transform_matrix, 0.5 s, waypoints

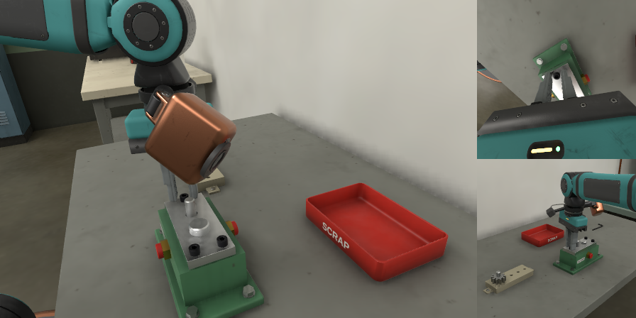R 418 -239 92, 0 0 -100, 89 -45 0, 19. Camera 279 -635 323, 47 78 -42, 84 -54 -7
matrix: 0.448 0.894 0.001 0.418 0.894 -0.448 0.000 -0.239 0.001 0.001 -1.000 0.092; gripper: 0.019

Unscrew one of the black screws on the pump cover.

matrix: 0.971 0.238 0.001 0.418 0.238 -0.971 -0.002 -0.239 0.001 0.002 -1.000 0.091
